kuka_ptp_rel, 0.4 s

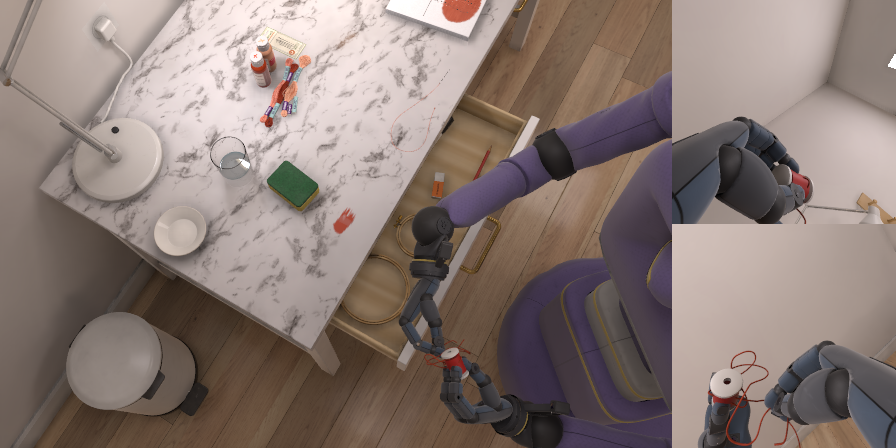R joints 33 15 -22 88 84 -55 35, 546 -38 935, -27 96 -13, 95 24 -17, 0, tips 16 40 105, 26 41 107, 7 41 107. L joints 19 3 -29 86 -2 28 97, 533 7 977, 24 -89 38, -84 -39 -38, 8, tips 19 -27 105, 26 -50 106, 7 -50 106. Torso joints 311. Camera 675 90 1976, -2 -34 -94, -97 25 -7

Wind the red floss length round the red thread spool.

L: GRIP(0.0)
